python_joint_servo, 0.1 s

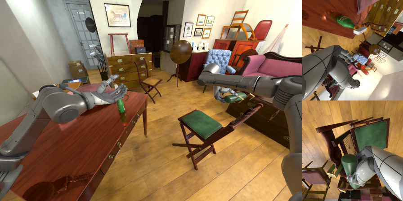R joints 80 71 -85 83 73 -109 -34, 595 -606 806, -44 -87 -23, 19 15 -97, 29, tips 15 26 134, 24 70 135, 7 72 136, -11 66 131. L joints 41 46 -13 125 -126 54 3, 604 70 960, 53 -71 45, -49 17 85, 67, tips 12 -9 133, 24 -93 136, 7 -93 135, -11 -93 131. Torso joints 443. Base. Head -9 34. Camera 143 -15 1160, 81 -12 -57, -15 -99 0
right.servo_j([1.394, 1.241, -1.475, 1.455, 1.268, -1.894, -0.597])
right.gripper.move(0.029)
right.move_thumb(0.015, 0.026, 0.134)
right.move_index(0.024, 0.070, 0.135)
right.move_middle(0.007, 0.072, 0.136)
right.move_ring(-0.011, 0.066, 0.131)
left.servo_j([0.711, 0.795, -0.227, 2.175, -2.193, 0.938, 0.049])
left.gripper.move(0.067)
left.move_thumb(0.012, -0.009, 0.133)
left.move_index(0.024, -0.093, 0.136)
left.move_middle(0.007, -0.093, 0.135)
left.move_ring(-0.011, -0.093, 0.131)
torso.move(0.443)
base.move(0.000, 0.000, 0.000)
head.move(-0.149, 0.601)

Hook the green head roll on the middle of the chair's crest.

right.servo_j([1.348, 1.228, -1.509, 1.396, 1.209, -1.882, -0.558])
right.gripper.move(0.013)
right.move_thumb(0.015, 0.066, 0.118)
right.move_index(0.023, 0.047, 0.126)
right.move_middle(0.006, 0.056, 0.129)
right.move_ring(-0.011, 0.061, 0.129)
left.servo_j([0.709, 0.796, -0.226, 2.177, -2.192, 0.936, 0.048])
left.move_thumb(0.011, -0.009, 0.133)
left.move_index(0.025, -0.093, 0.136)
left.move_middle(0.007, -0.094, 0.135)
left.move_ring(-0.011, -0.094, 0.131)
head.move(-0.146, 0.602)
